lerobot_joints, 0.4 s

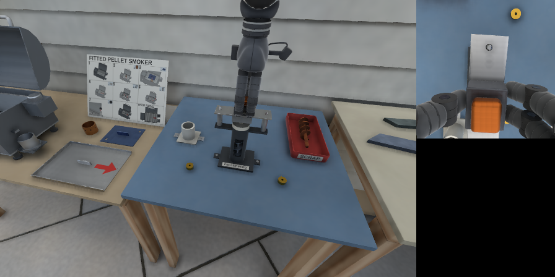R joints 136 10 -110 109 -64 40 0, 611 110 224, -1 0 -100, -99 -16 1, 38, tips 0 -30 176, 15 30 178, -15 30 178. Torso joints 463. Base. Camera 134 29 507, 70 28 -65, 37 -93 0
{"j1.pos": 136.4, "j2.pos": 10.1, "j3.pos": -110.2, "j4.pos": 108.6, "j5.pos": -64.1, "j6.pos": 39.7, "j7.pos": 0.2, "grip.pos": 25, "thumb_x.pos": 0.0, "thumb_y.pos": -30.2, "thumb_z.pos": 176.3, "index_x.pos": 15.2, "index_y.pos": 30.3, "index_z.pos": 177.7, "middle_x.pos": -15.2, "middle_y.pos": 30.1, "middle_z.pos": 178.3, "t1.pos": 463.0, "forward.pos": 0.0, "left.pos": 0.0, "turn_left.pos": 0.0}

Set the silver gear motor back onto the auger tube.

{"j1.pos": 136.0, "j2.pos": 10.0, "j3.pos": -110.3, "j4.pos": 108.7, "j5.pos": -64.0, "j6.pos": 39.3, "j7.pos": 0.3, "grip.pos": 23, "thumb_x.pos": 0.0, "thumb_y.pos": -31.3, "thumb_z.pos": 176.3, "index_x.pos": 15.2, "index_y.pos": 31.3, "index_z.pos": 177.6, "middle_x.pos": -15.2, "middle_y.pos": 31.1, "middle_z.pos": 178.1, "t1.pos": 463.2, "forward.pos": 0.0, "left.pos": 0.0, "turn_left.pos": 0.0}
